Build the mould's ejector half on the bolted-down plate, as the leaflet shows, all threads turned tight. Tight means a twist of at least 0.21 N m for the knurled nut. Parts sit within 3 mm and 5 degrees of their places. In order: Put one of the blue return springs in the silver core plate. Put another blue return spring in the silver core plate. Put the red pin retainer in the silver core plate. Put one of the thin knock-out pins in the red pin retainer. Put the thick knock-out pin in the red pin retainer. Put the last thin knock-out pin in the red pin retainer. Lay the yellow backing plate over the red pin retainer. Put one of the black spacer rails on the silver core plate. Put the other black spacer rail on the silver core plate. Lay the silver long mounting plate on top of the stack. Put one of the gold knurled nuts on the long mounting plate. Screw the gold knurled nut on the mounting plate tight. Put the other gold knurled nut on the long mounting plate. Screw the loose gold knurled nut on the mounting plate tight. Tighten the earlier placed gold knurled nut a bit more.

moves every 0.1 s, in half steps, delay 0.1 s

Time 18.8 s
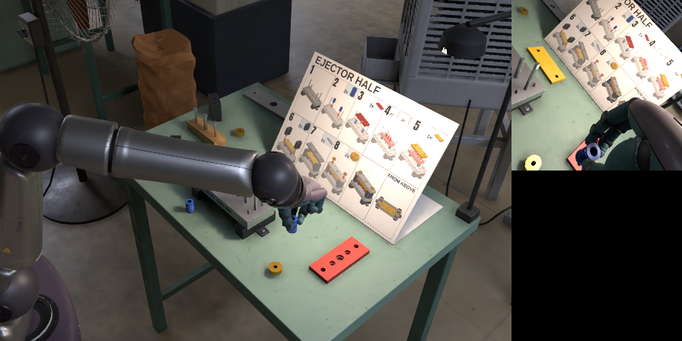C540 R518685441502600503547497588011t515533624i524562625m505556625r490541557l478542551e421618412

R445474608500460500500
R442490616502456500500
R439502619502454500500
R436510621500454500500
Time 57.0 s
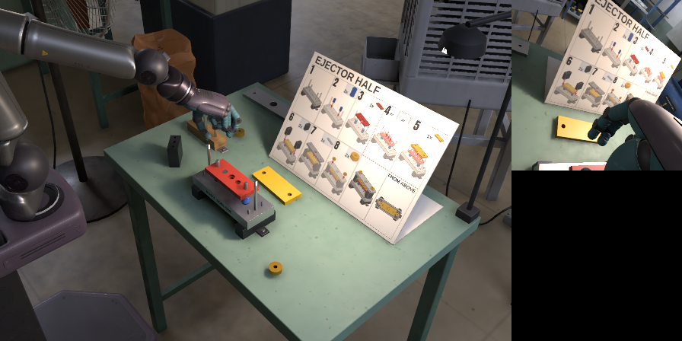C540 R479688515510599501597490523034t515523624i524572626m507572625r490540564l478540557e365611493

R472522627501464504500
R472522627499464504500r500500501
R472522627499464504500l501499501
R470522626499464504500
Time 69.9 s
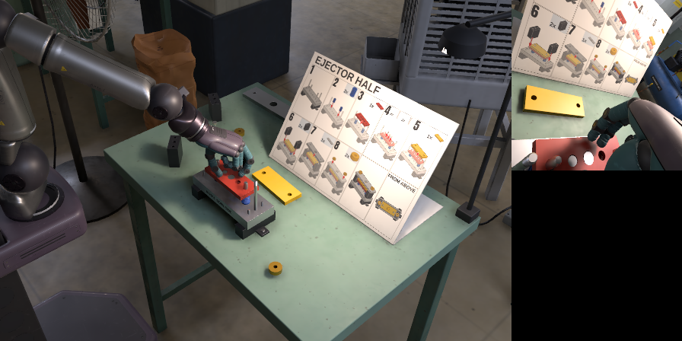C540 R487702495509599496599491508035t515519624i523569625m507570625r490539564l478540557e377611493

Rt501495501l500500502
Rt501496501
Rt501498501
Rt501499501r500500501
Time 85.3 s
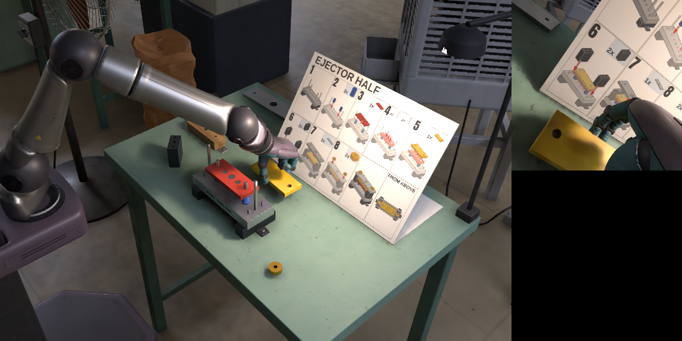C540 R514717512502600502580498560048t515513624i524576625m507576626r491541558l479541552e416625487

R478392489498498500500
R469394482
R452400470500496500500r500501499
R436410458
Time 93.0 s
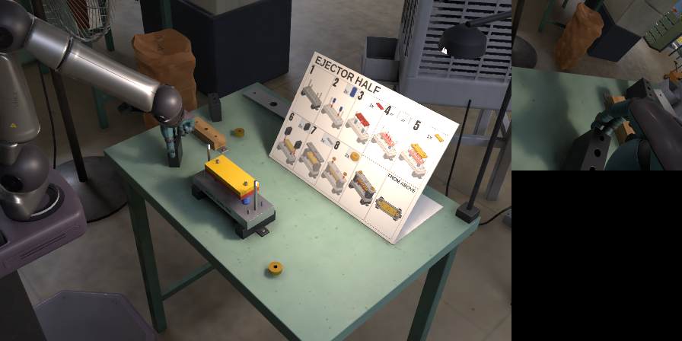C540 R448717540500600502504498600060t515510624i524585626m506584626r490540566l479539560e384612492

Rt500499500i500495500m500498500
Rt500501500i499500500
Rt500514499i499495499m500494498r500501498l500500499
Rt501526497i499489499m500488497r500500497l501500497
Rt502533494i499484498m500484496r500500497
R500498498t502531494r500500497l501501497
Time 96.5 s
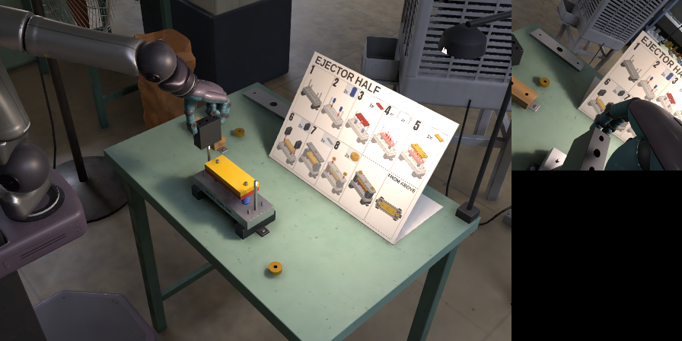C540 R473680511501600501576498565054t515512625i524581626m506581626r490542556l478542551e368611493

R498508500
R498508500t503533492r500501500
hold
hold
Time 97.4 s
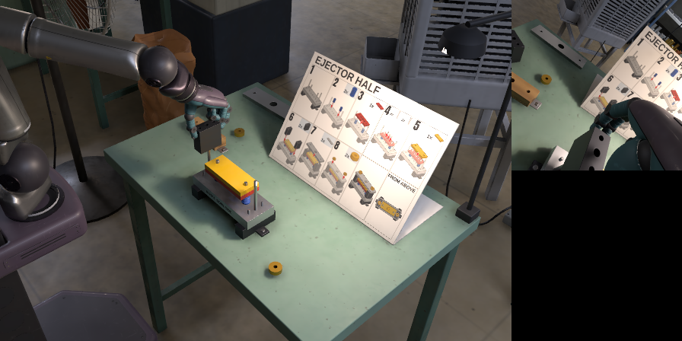C540 R473684511500600501577499564054t516512624i524581626m506581626r490543556l478542551e369611493

R499560498502498500500
R499560498502498499500
R499556498
R499546498
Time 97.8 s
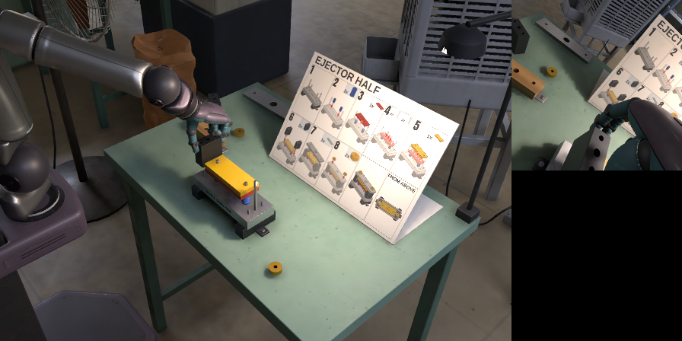C540 R473695511500600502576498565054t516512624i524581626m506581626r490543556l478542551e372611492

R499536498
R499526498500498500500
R498520500
R498512500
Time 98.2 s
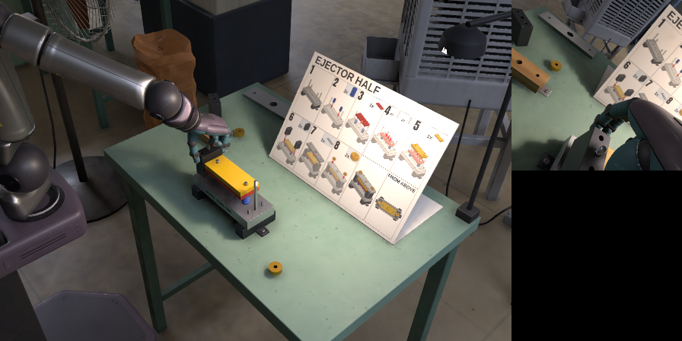C540 R474702511501600503575498566054t516512624i524581626m506581626r490543556l478542551e376611492

R498504500500500500500
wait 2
R498500500t501525495i499487498m499487497
R498494500t500509499i500496499m500496499
R498474500t500499500i500501500m500501500
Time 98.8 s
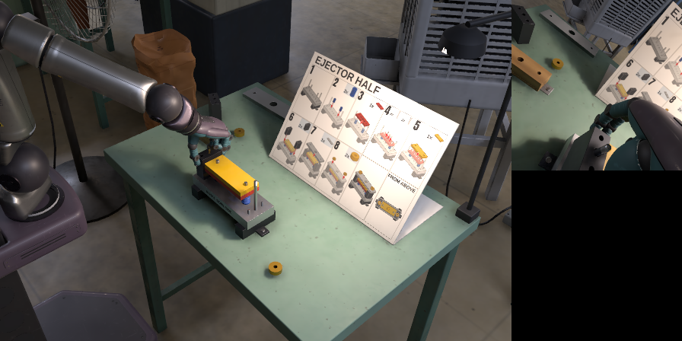C540 R474703511501600503575498566054t516512624i524581626m506581626r490543556l478542551e377611492

R498452508500496500500t500497500i500503500m500503500
R497442536500486500500t500496500i500505500m500505500
R497452571500472500500t500486500i500514500m500514500r500498503l501498503
R498476604500460500500t500489500i500510500m500511500r500497504l501497504
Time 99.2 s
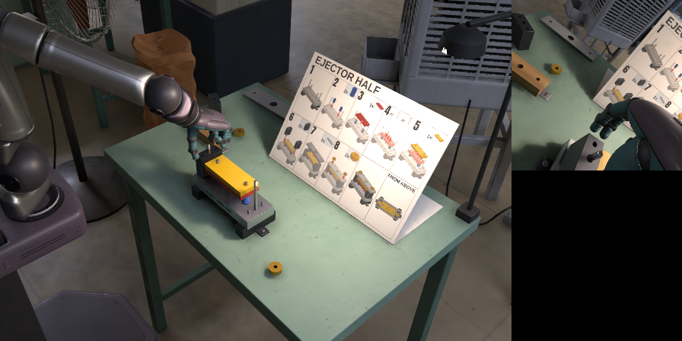C540 R473697512501600503574498568061t516508624i524584625m506584626r490543556l478542551e375611492

R499500623500452500500t499494500r500500505l500499503
R499516633500448500500t499501500r500499503l500499502e563508493
R498524637500446500500r500500502l500500502
R496524637500446498500r500500502
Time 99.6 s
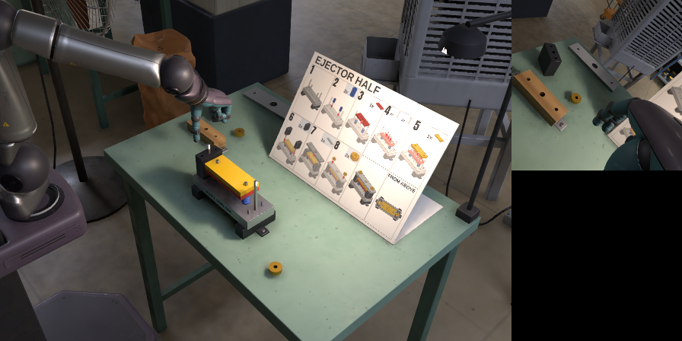C540 R473695531500600502555498584082t515498625i524594625m506595626r490541561l478540555e380612492

R496524637500446498500m500499500r500500502l500500502
R496524637500446498500r500500502
R498526637502448499500r500500502l500500502
R498526637502448499500r500500502
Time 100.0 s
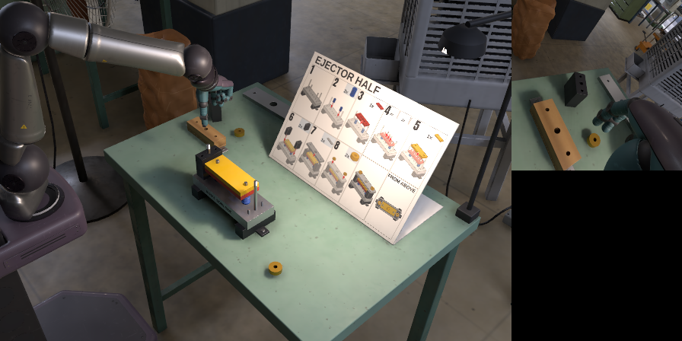C540 R472700554500600501526499597081t515499625i524594625m506594626r490541564l478540557e394615493

R496526637502448499500
R496524637500446500500l501500501
R496524629500450500500
R496530604500460498500
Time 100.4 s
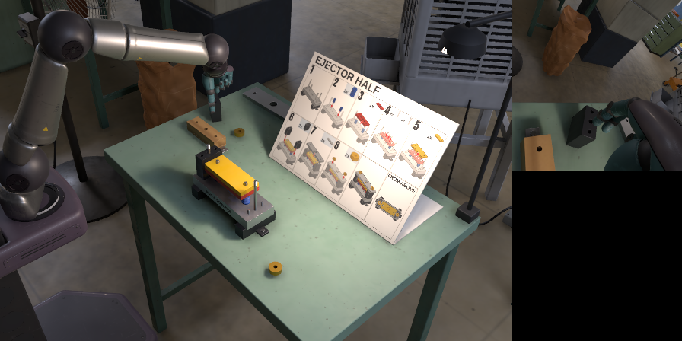C540 R472704577500600502496498600080t515499625i524594625m506594626r490541565l478540559e411622499

R497532571502472499500
R497524536502484499500
R498514516
R499504504
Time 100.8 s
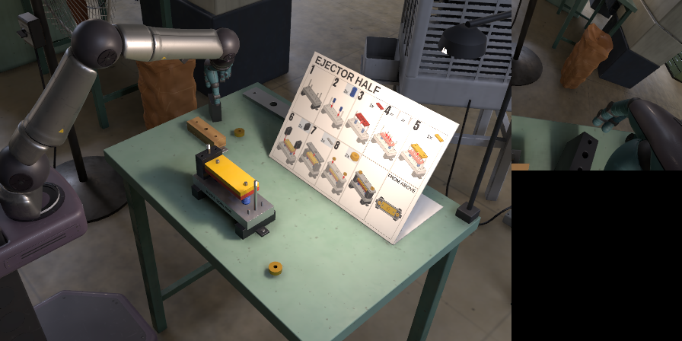C540 R472709591500600502477498597080t515499625i524594625m506594626r490541566l479540559e421630507

hold
hold
R500516500t500504500i499495500m500496500
R500532500
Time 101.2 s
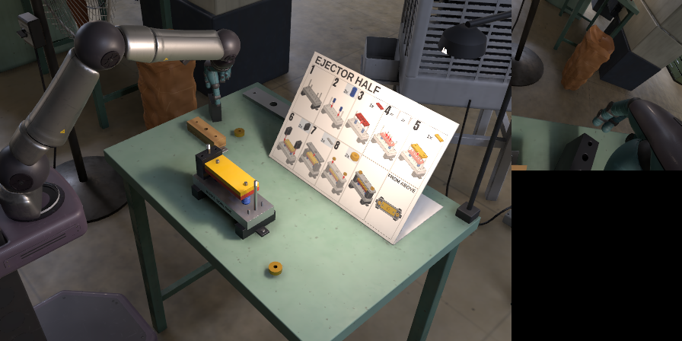C540 R472710592500600502476498597080t515499625i524594625m506594626r490541566l479540559e422630507

R498540500t500504500i500495500m500495500
R499536498t500504500i500495500m500495500
R499522498t500504500i500495500m500495500
Rt500504500i500495500m500495500
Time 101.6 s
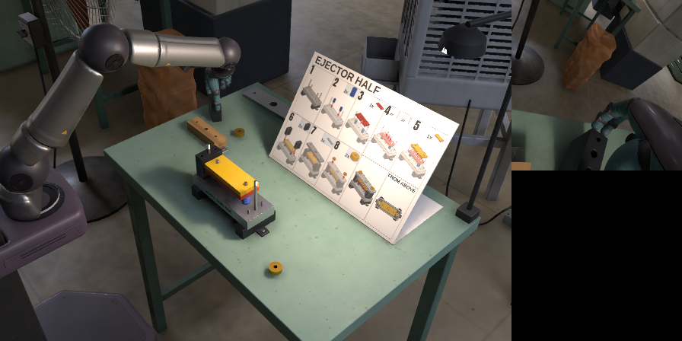C540 R472716592500600502476498597067t515505625i524587625m506587626r490541566l479540559e424632508

Rt500504500i500495500m500495500
Rt500504500i500495500m500495500
Rt500504500i500499500m500495500
Rt500504500i500501500m500499500
Rt500506500i500497500m500497499
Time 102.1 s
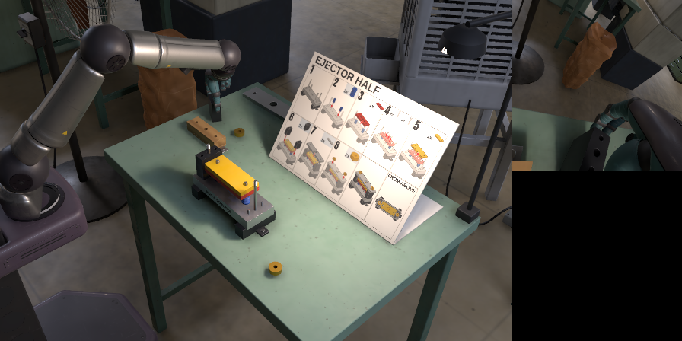C540 R472717592500600502476498597057t515510625i524583626m506582626r490541566l479540559e424632508

Rt501518498i499490499m500491497r500500498l500500498
Rt502529495i499484498m500484496r500500497
Rt502531494i499484498m500483496l501500497
Rt502532493i499482497m499482495r500500497
R499494498r500500497l501501498
R499476498l500500498
R499452494r500500497l500500498
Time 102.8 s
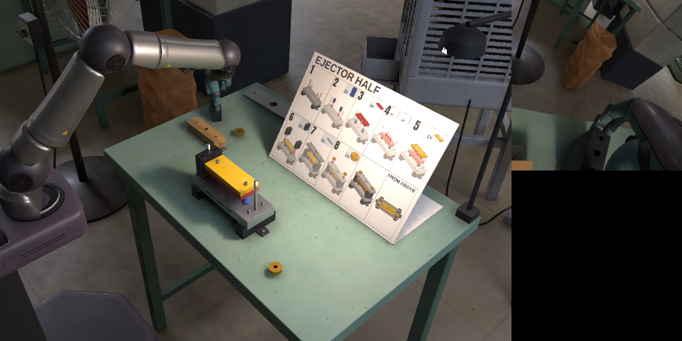C540 R472717592500600502476498597054t515512625i524581625m506581625r490541561l479540555e424632508

R501424486500504500500
R505406472500508500500m500482496r500501497l500501498
R511402445500516500500
R519410420500522500500
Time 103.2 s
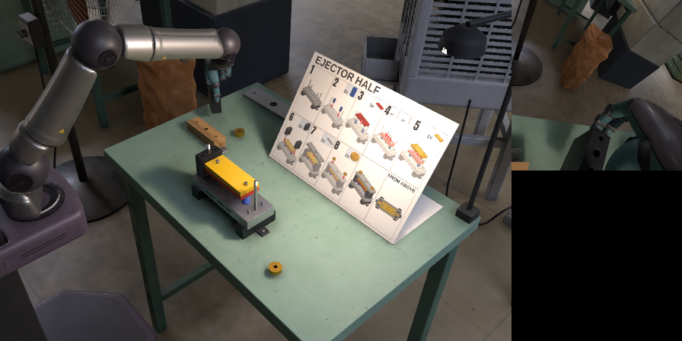C540 R472706590500600502478498598054t515511625i524580625m506580625r491541558l479541553e420629506

R525430395500528500500r499501499l500501499
R527448379500532500500
R529460369500536500500
R530466365500538500500
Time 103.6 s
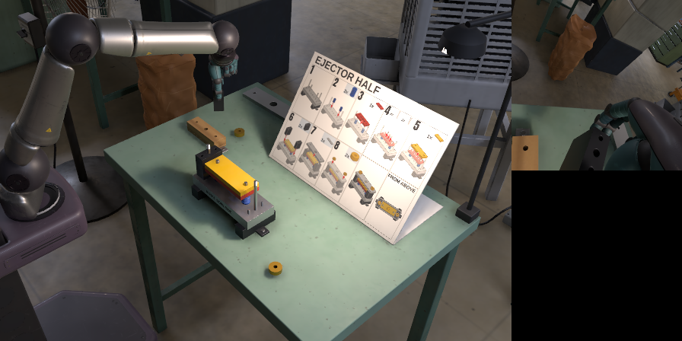C540 R477696573500600502494498600054t515511625i524580625m507580626r490542557l478542552e412622499

R531466363500538500500
R531468363500538500500
R531466363500538500500
R530466365500538500500
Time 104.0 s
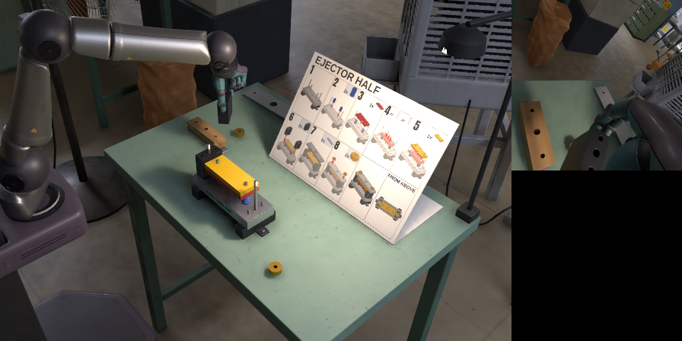C540 R482691551501600502516498599054t515511625i524580625m507580626r490542557l478542551e402618492

R531466363500538500500
R531466363500538500500
R531466363498536500500
R530466365498536500500
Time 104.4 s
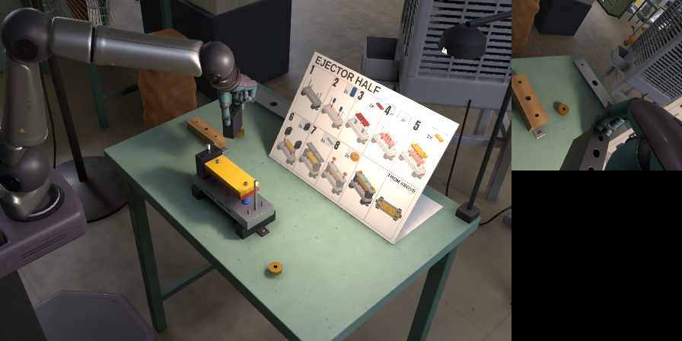C540 R488686528501600502537497593054t515511625i524580625m507580626r490542557l478542551e396615488

R530466365500538500500
R530466365500538500500
R530468365500538500500
R530468365500538500500
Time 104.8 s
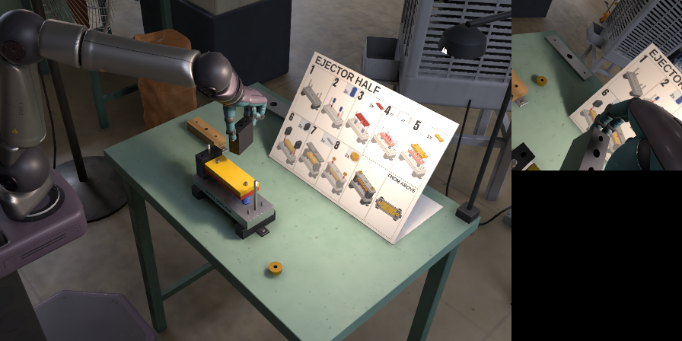C540 R494681506502600502556497583054t515511625i524580625m507580626r490542557l478542551e394615486

R530468365500538500500
R527470371500536500500
R521488396498528500500
R513506429498518500500
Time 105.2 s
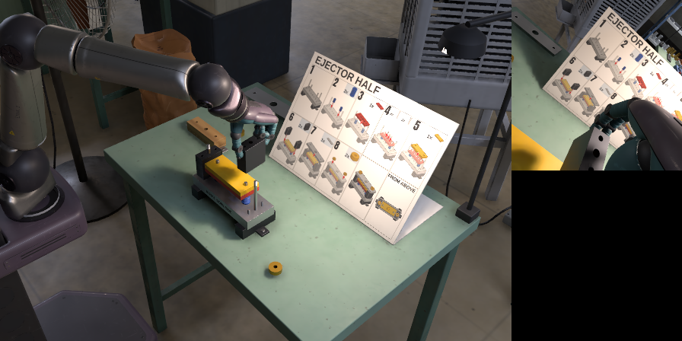C540 R500677484502600502572497569054t515511625i524580625m507580626r490542557l478542551e396616482

R506510465498510500500
R501506486t503533493r500501499l500500499
R497498495500502500500
hold
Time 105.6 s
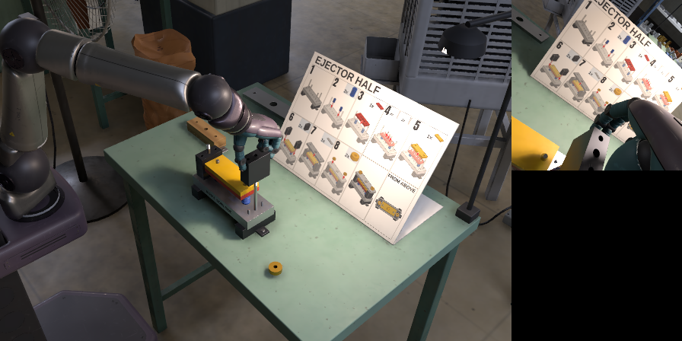C540 R501679478502600501576498565054t515511625i524580625m507580626r490543556l478542551e398617481

R496494499
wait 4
R496492501
hold
hold
R498496501
R500500502498498500500
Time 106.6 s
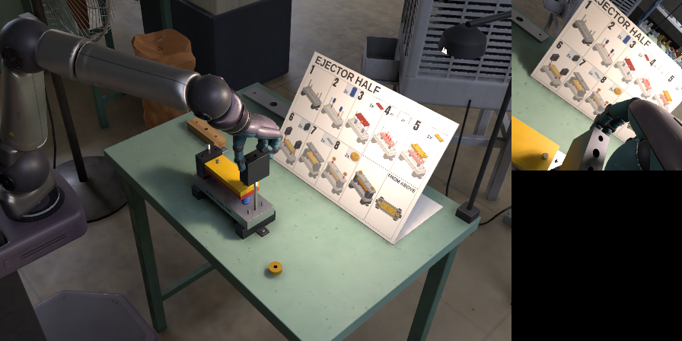C540 R501679478502600501577498564054t516511625i524580625m507580626r490543556l478542551e397617481

R500504502
R498508501
R498508501500500500500
R496508501
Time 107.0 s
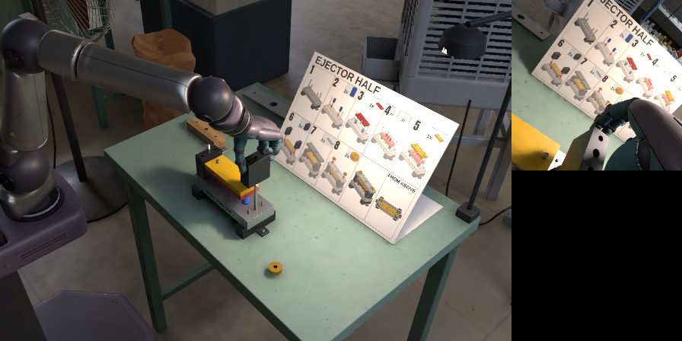C540 R501681478502600501576498565054t516511625i524580625m507580626r490543556l478542551e398617481

hold
hold
hold
hold
R498512500
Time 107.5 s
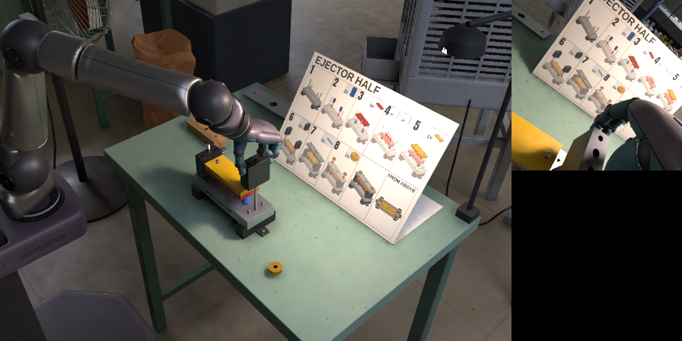C540 R501683478502600501576498565054t516511625i524580625m507580626r490543556l478542551e398617481

R498532500
R498552500502500500500
R498560500
R499560498502500500500
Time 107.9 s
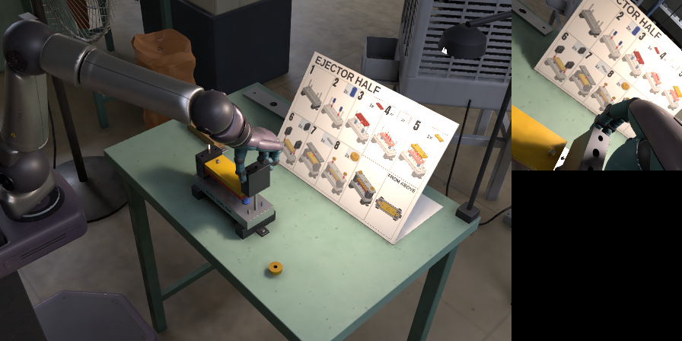C540 R501689478502600501576498565054t516511625i524580625m507580626r490543556l478542551e399617480

R496558499
R496546499
R496534499
R498524500
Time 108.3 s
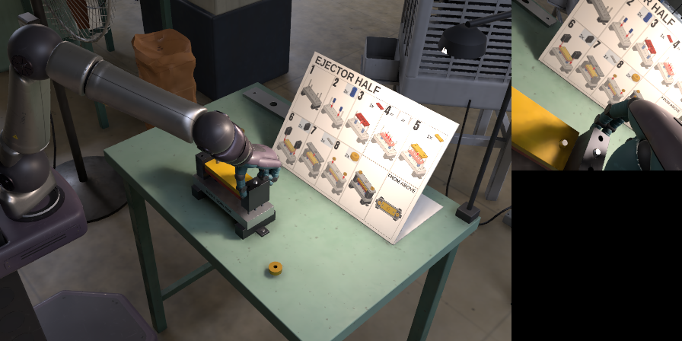C540 R501699478501600502576498565054t516511625i524580625m507580626r490543556l478542551e402619478

R498520501
hold
R496502501
R496496499
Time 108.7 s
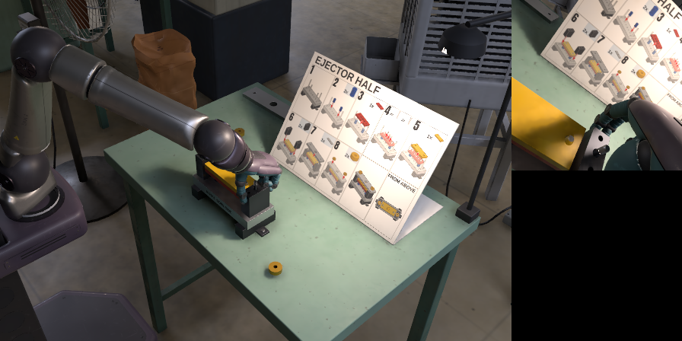C540 R502703478501600502576498565054t516511625i524580625m507580626r490543556l478542551e403619478

hold
hold
R498498500t500517498i499492499m500491498
R498492501t499500500i500499500m500499500
R497472503t500498500i500502500m500502500
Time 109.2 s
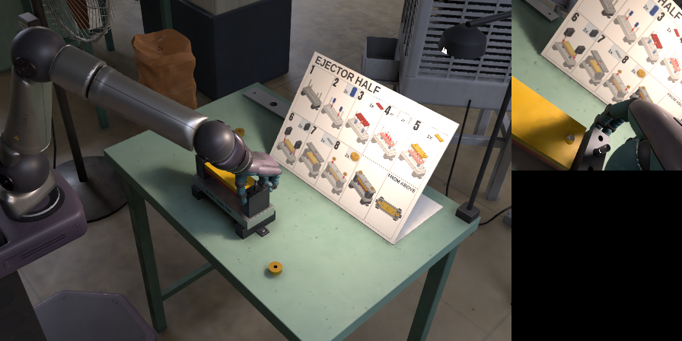C540 R502703478501600502576498565055t516510625i524580625m507580626r490543556l478542551e403619477

R496452509t500497500i500504500m500504500
R495446540t500492500i500511500m500510500r500499502l500499501
R494454577t500487499i500513500m500513499r500497503l501498505
R494470610t500491500i500509500r500498506l500499504
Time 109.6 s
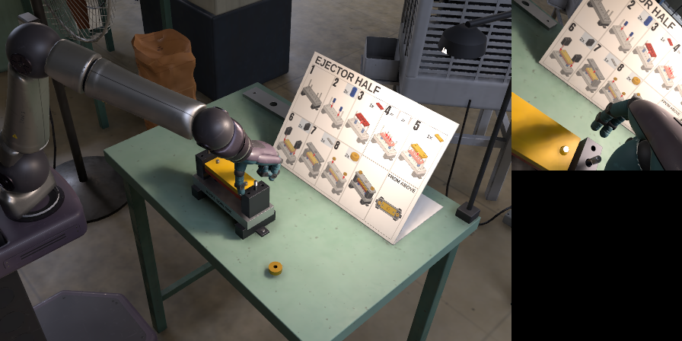C540 R501696481501600502576498565070t515503625i524589626m507588626r490542557l478541551e401618479

R494484628t500497500r500499504l501498504
R492492636t500501500l501499504
R492496638t500502500r500500502l501499504
R492496638500498500500r500500502
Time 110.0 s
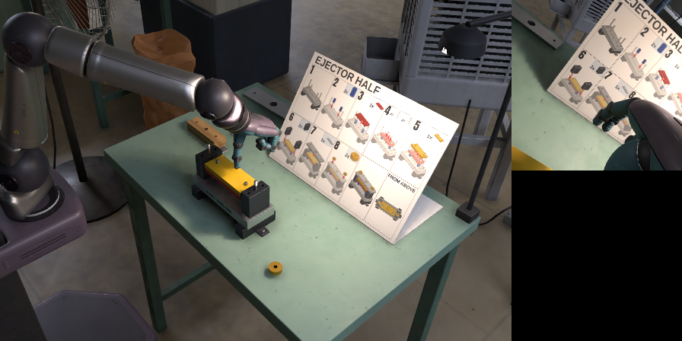C540 R500694502501600502576498565082t515498624i524595625m507595625r490540562l479539557e398616485

R494498638r500500502
R494498638r500500502
R494496638r500500502
R492496636r500500502
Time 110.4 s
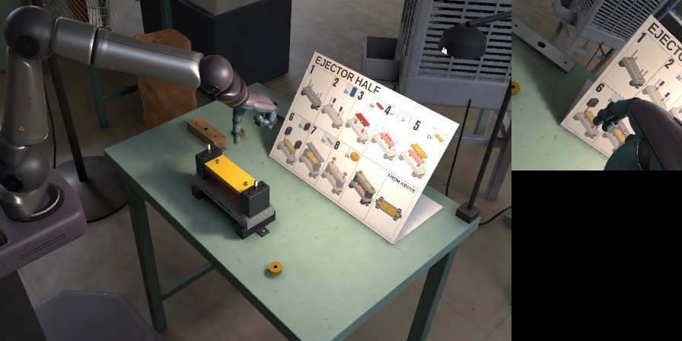C540 R499693525501600501576499566082t515498624i524595625m507595625r490540565l479539559e397616491

R492496636
R494498636
R496500637
R500504638
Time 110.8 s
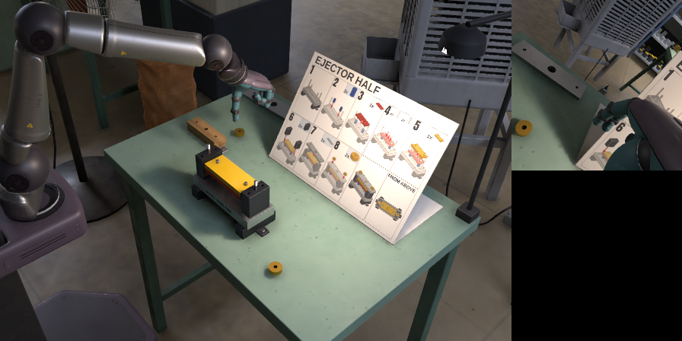C540 R498693548501600501576498566082t515498624i524595625m507595625r490540566l479539559e399616497

R505512635
R514520633500498498500
R523532629
R533544621
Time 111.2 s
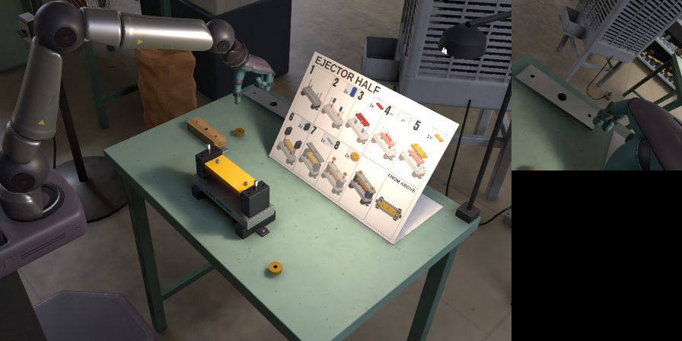C540 R499695570501600501575498566082t515498624i524595625m507595625r490540566l479539559e405620506

R542554615
R551562607
R554570601500498498500
R556576593
